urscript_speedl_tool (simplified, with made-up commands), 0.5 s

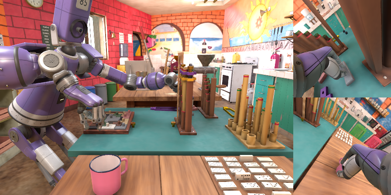R -176 216 541, 0 100 0, 99 0 -15, 14, tips 15 26 124, 15 67 126, 6 43 74, -10 40 66. L 250 333 1083, 0 100 0, -99 0 12, 3, tips 15 -34 124, 16 -59 126, 6 -44 65, -10 -42 58. Base. Camera 1128, 0 22 97, 100 1 0

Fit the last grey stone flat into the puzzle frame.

right: speedl(in_tool([0.000, 0.000, 0.000, 0.00, 0.00, 0.00]), a=5)
right: rq_move(218)
right: set_thumb([0.000, 0.000, 0.000])
right: set_index([0.000, 0.000, 0.000])
right: set_middle([0.000, 0.000, 0.000])
right: set_ring([0.000, 0.000, 0.000])
left: speedl(in_tool([-0.008, 0.013, -0.076, 0.01, 0.00, 0.02]), a=5)
left: rq_move(255)
left: set_thumb([0.000, 0.000, 0.000])
left: set_index([0.000, 0.000, 0.000])
left: set_middle([0.000, 0.000, 0.000])
left: set_ring([0.000, 0.000, 0.000])
set_base([0.000, 0.000, 0.000])
